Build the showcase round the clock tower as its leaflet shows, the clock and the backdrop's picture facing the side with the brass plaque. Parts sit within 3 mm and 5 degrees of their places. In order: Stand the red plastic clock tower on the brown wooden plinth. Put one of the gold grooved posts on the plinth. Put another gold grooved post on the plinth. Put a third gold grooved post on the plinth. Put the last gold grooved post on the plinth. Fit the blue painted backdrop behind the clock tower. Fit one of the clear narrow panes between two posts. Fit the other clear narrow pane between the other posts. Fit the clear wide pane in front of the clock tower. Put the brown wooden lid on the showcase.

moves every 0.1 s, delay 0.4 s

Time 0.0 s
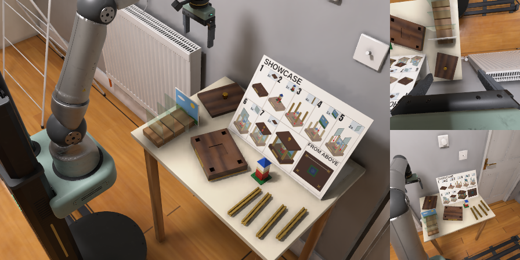C547 R503693538500600500434500575110e437628477

hold
R502497495
R505491487501500499500
R510491474502501497500
R515495462504501496493
R519501456506501494500
R520505454506501493492
R519507454506501493500
R520508454506501493492
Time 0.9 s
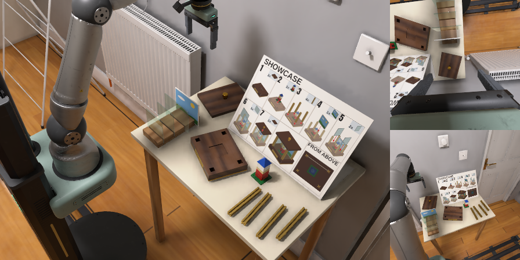C547 R507690530503600502434500575103e435626473

R520510453506501493500
R519512454505502493491
R519512455505502493500
R519513455506501493492
R519515455506501493500
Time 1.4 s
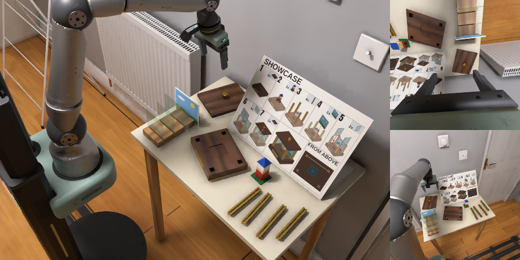C547 R517693504516598514436500577087e426622462

R519515456506501493492
R519517456505501493500
R519518456505502493496
R518520457506502492500
R518521458506501492500
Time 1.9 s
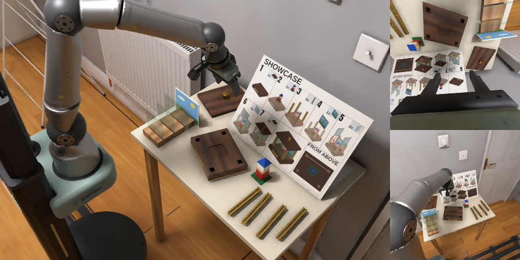C547 R527701479529593524438499578062e424621456

R517523458505501493500
R518525459505501493500
R516528462506501492500
R515532465506502492500
R512533473504501494500
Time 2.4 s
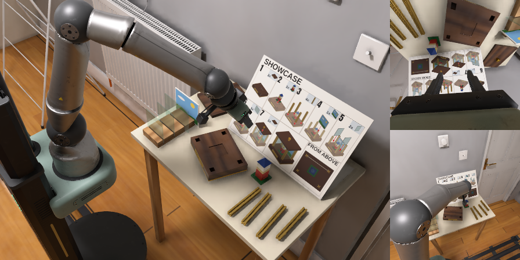C547 R537712455542585533439500580058e431623450

R508531482502500496500
R504524490501501497500
R501516496
R500508499500500500500
hold
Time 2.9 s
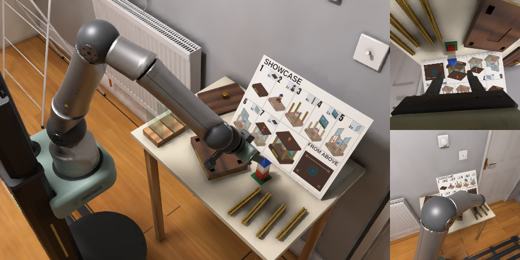C547 R545728437553576539441499581058e444629439

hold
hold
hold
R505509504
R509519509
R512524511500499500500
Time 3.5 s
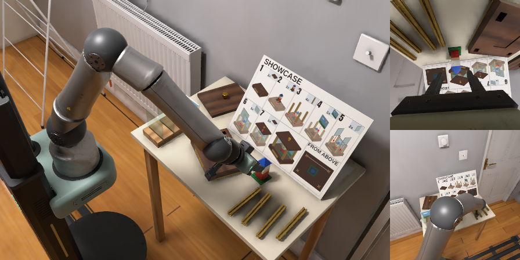C547 R545734435554574539441500581058e449632435

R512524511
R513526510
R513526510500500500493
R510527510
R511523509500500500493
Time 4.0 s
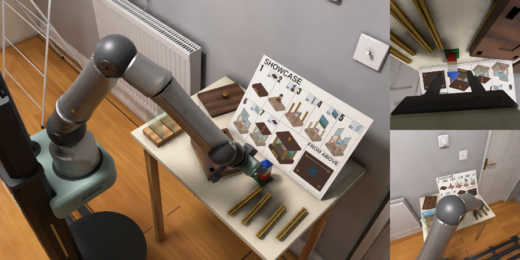C547 R550742438554574540441500581058e454636434

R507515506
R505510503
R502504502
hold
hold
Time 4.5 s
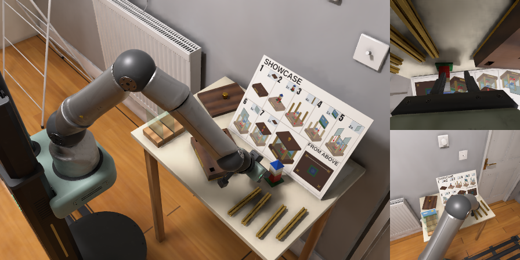C547 R556755444554574540440500580044e464644431

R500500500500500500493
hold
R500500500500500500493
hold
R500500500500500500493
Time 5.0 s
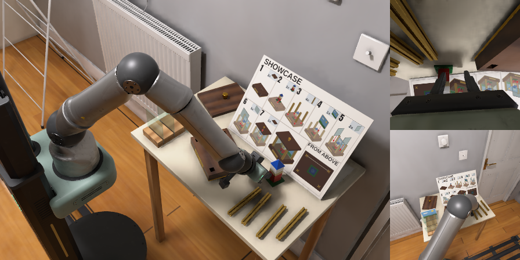C547 R557757444554574540441500580043e466646431

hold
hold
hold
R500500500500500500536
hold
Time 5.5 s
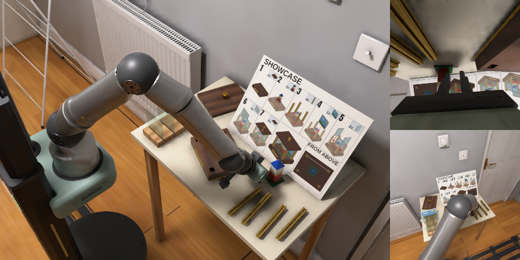C547 R557757444554574540441500580022e466646431

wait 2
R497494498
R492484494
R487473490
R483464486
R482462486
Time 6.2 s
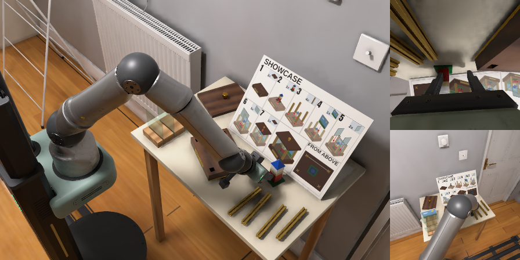C547 R557757444554574540441500580058e466646431

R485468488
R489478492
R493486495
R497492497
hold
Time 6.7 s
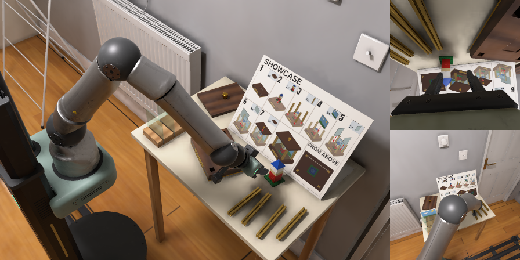C547 R549742439554574540441500581058e454636433

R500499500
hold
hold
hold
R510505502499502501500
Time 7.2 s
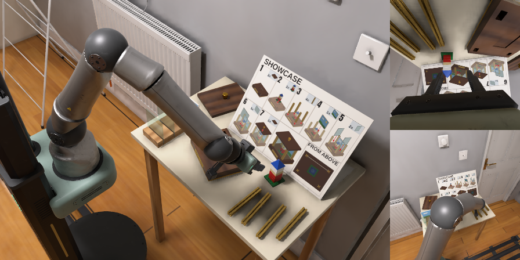C547 R546735436554574540441500580058e449632435

R521511503498503503500
R530519505497505505500
R533524505496507506500
R530532508496507506500
R523537508497506505493
R516532506498504503500
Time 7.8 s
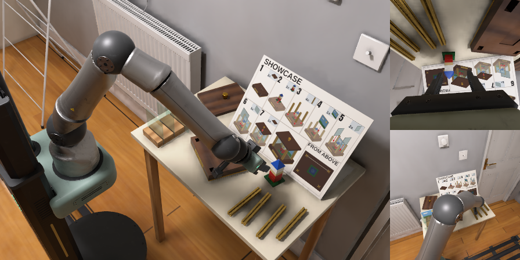C547 R552738437553577537443500582058e453634436

R510525505499501501493
R506516504
R504510502
hold
hold
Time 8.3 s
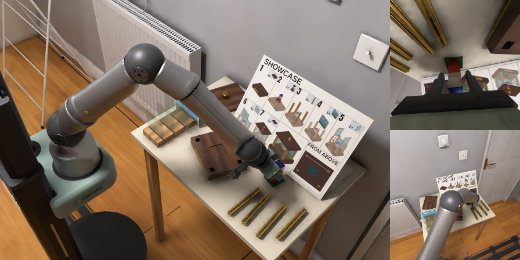C547 R565755440548583527452499587044e469646441

hold
R500500500500500500493
hold
hold
R500500500500500500493
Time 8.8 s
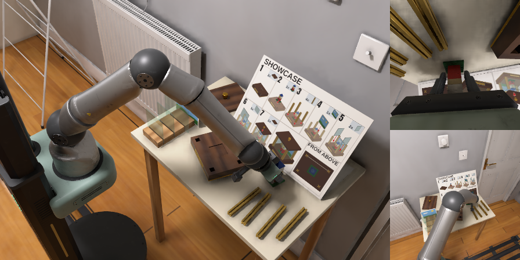C547 R566758441549583528451499587044e472649440

hold
R500500500500500500493
hold
hold
hold
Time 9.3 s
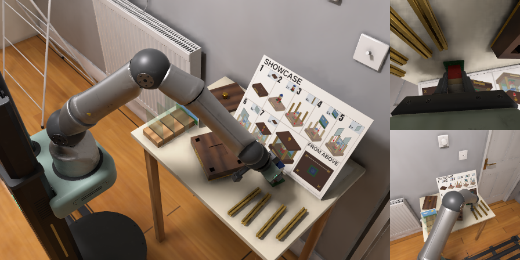C547 R566758441549583528451499587030e472649440

hold
R498490502500497500500
R496479503500493499500
R492476505500488499500
R488480507500484500500
R484483509500482500500
R481485511500482499500
R480487511500482499500
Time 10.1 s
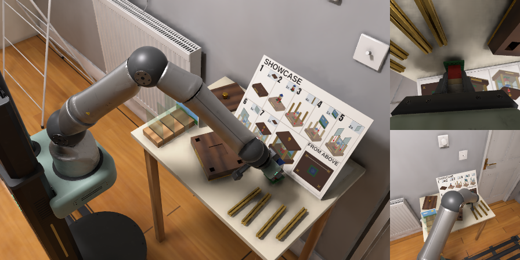C547 R566754442548583530447500585030e470647440

R480488511500482500500
R479490511501481500500
R478492512501481499500
R477493512500482499500
R477493512500482500500
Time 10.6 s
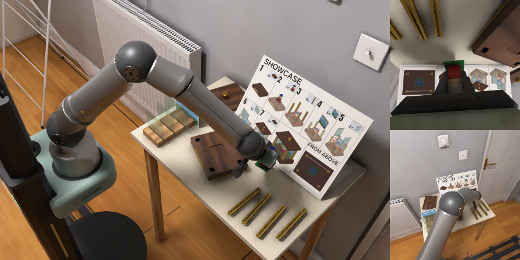C547 R557745447537582543423501563030e464642438

R477495511501482500500
R477496511501482500500
R476497512500481500500
R476498512500481500500
R476500511501482500500
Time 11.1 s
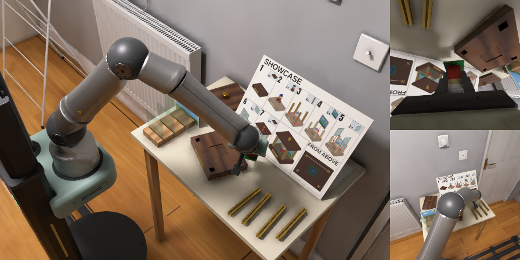C547 R544740454520582554405502533030e460639437

R476501510501482499500
R476504510501482499500
R478506510501482500500
R482511508500485500500
R486515506500489500500
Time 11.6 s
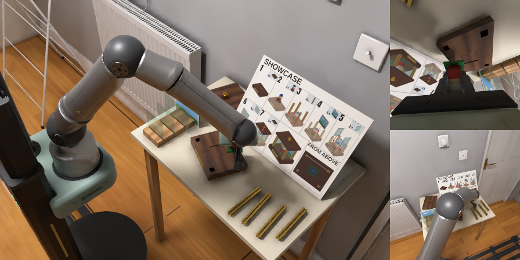C547 R531739460501581558400503498030e458638437

R492514504500494501500
R497510502500498500500
R500505500
R500502500500500500500
hold
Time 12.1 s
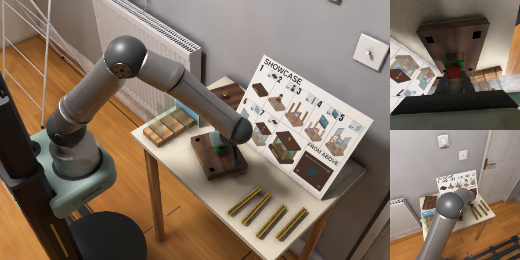C547 R521744465485581557405504469030e460639437

hold
hold
R502504499
R502508499501501499500
R502507499
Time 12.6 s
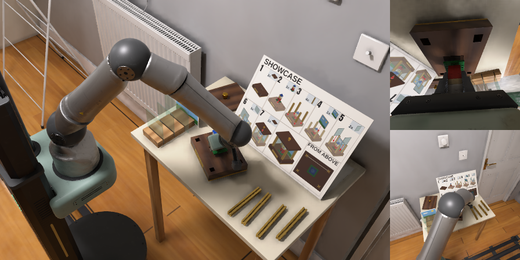C547 R520747466483581557406504467030e461640437

R500505499
R500503499
R499502498
R499501498499500501500
R499502498498500501500
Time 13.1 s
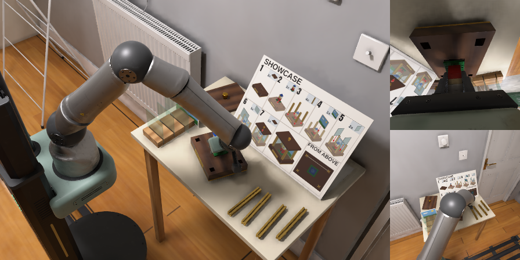C547 R520749465484580558406505468030e462641436

R500502498497500501500
R501502499496500501500
R501503499496500501500
R501503499497500501500
hold
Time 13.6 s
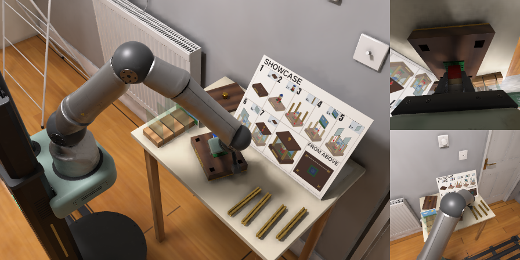C547 R520750465484581557405504467030e463642436

hold
R500501499499500500521
hold
hold
hold
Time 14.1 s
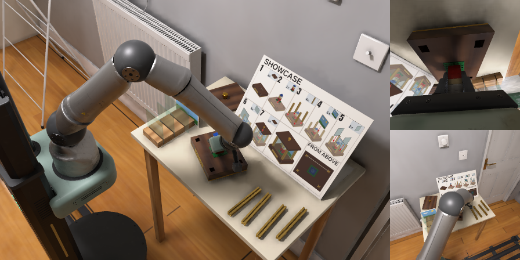C547 R520751465482583553405500467030e464642438

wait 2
R503488493
R506476485501501500500
R507471477501505500500
R508472474501509500497
R507479474502513501500
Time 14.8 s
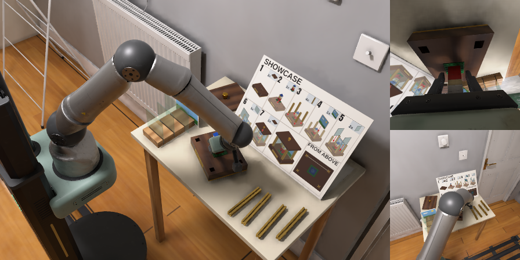C547 R520751465482583553405500467051e464642438

R507487474503517501500
R506494474503519500500
R505496474503519500494
R505498473503518500500
R505501472503518500497
